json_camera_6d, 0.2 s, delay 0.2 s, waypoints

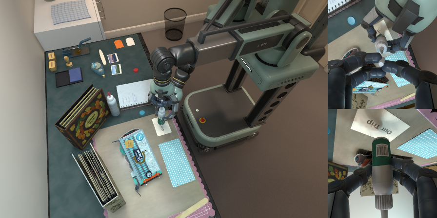R -8 29 913, -43 87 22, 82 48 -31, 25, tips 0 -23 145, 12 21 147, -12 19 146. L -7 -18 827, -1 55 84, 98 17 -10, 0, tips 0 7 128, 12 -9 132, -12 -1 128. Camera 875, 1 -55 -84
{"right": {"position": [-0.008, 0.029, 0.913], "rotation": [0.374, -0.048, 0.926, 0.821, 0.482, -0.306], "gripper": 0.025, "thumb": [0.000, -0.023, 0.145], "index": [0.012, 0.021, 0.147], "middle": [-0.012, 0.019, 0.146]}, "left": {"position": [-0.007, -0.018, 0.827], "rotation": [0.201, -0.820, 0.537, 0.980, 0.174, -0.102], "gripper": 0.000, "thumb": [0.000, 0.007, 0.128], "index": [0.012, -0.009, 0.132], "middle": [-0.012, -0.001, 0.128]}}

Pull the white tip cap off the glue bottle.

{"right": {"position": [-0.008, 0.031, 0.917], "rotation": [0.369, -0.051, 0.928, 0.826, 0.476, -0.302], "gripper": 0.011, "thumb": [0.000, -0.007, 0.139], "index": [0.012, 0.007, 0.142], "middle": [-0.012, 0.007, 0.142]}, "left": {"position": [-0.007, -0.018, 0.828], "rotation": [0.201, -0.820, 0.537, 0.980, 0.174, -0.102], "gripper": 0.000, "thumb": [0.000, 0.000, 0.124], "index": [0.012, 0.003, 0.124], "middle": [-0.012, 0.002, 0.126]}}
